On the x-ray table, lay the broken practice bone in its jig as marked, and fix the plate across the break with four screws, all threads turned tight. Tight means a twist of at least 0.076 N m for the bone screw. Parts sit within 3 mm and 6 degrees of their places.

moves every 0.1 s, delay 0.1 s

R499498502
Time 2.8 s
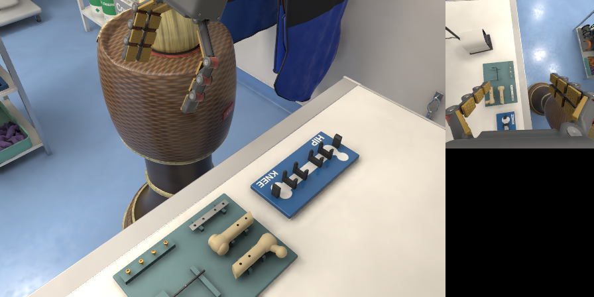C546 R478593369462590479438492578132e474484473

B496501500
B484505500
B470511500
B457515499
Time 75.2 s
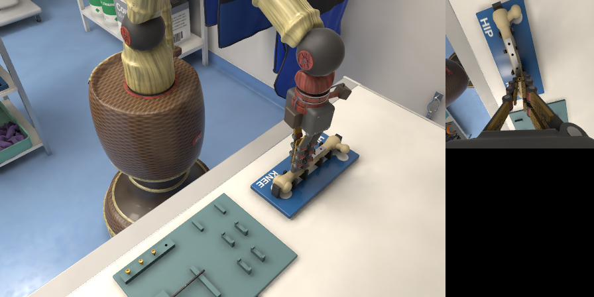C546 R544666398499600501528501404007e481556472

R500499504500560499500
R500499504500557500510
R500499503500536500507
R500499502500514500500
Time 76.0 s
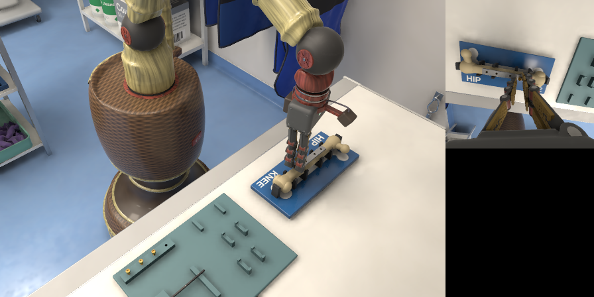C546 R544666399499600500444500417014e480556473

R498498499500475500500
R498498499500453500500
R499498498500442500500
R499498498499439500500
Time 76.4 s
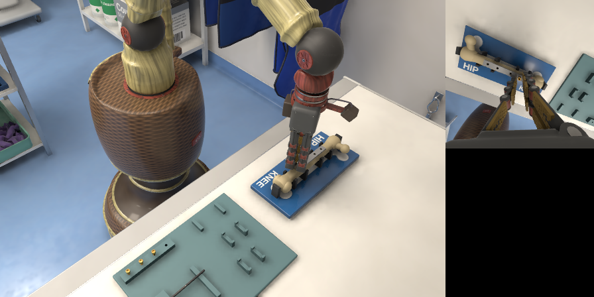C546 R544666399499600501486500401014e480556472

R500498498499439500500
R501498498500439500500
R502498498500440500500
R502499499500440500500
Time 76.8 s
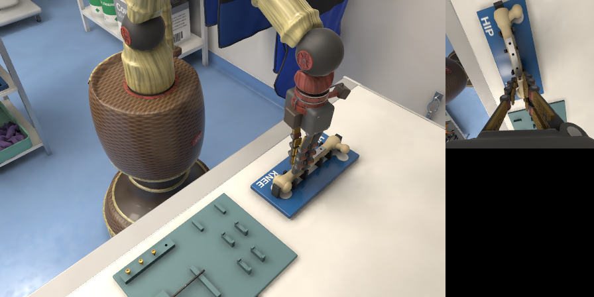C546 R544666397500600500560500420014e481556472

R502498500500439500500
R502498501500439500500
R502498501499439500500
R503498502499439500500
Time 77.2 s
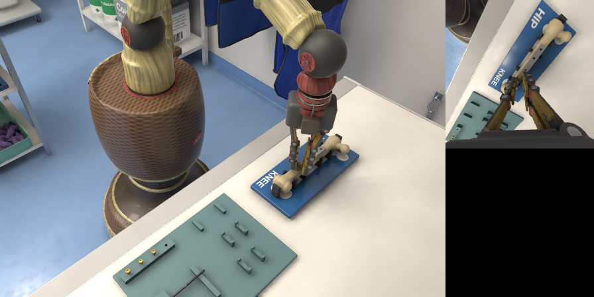C546 R545666397500600501600500506014e481557471

R503498503499440501500
R502498503500440501500
R501499503500439500500
R501498504500439500500
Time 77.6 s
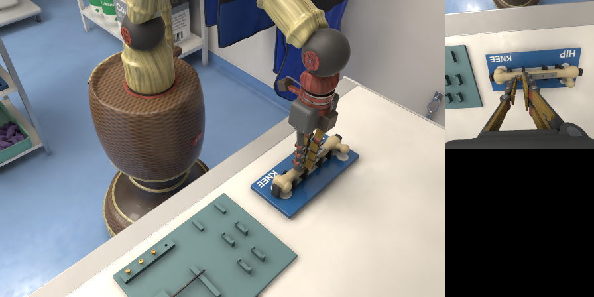C546 R546666397499600500558500581014e482557471

R500498505500440500500
R500498505500440500500
R499499504499439500500
R498498504499439500500
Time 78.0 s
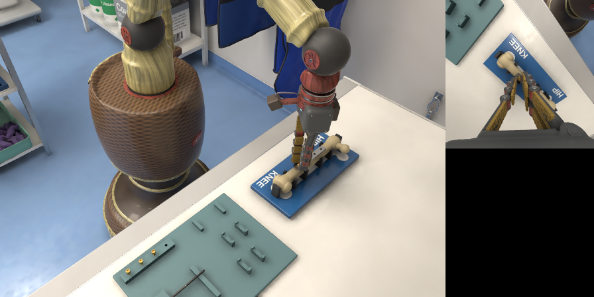C546 R547666399500600501474499597014e482557472

R497498504500439500500
R497498503500440500500
R496498502500440500500
R496498502499439500500
